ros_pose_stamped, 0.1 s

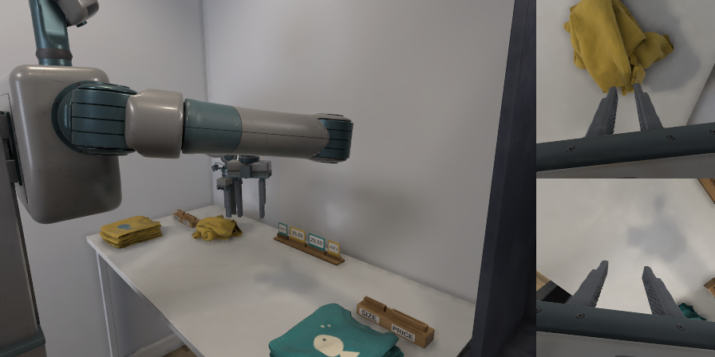R 522 -52 238, 0 -1 -100, 58 -82 1, 60. L 711 326 104, 0 0 -100, 94 34 0, 29. Base. Camera -114 -859 582, 64 73 -22, 75 -66 -2
right_pose: {position: {x: 0.5222, y: -0.0520, z: 0.2375}, orientation: {x: 0.953, y: 0.303, z: -0.001, w: 0.003}}
right_gripper: {position: 0.0598}
left_pose: {position: {x: 0.7106, y: 0.3258, z: 0.1036}, orientation: {x: 0.573, y: 0.819, z: -0.002, w: 0.000}}
left_gripper: {position: 0.0285}
base: {forward: 0.0000, left: 0.0000, turn_left: 0.000}

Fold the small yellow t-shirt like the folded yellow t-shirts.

right_pose: {position: {x: 0.5222, y: -0.0519, z: 0.2375}, orientation: {x: 0.953, y: 0.303, z: -0.001, w: 0.003}}
left_pose: {position: {x: 0.7092, y: 0.3227, z: 0.0781}, orientation: {x: 0.570, y: 0.822, z: 0.002, w: 0.000}}
base: {forward: 0.0000, left: 0.0001, turn_left: 0.000}
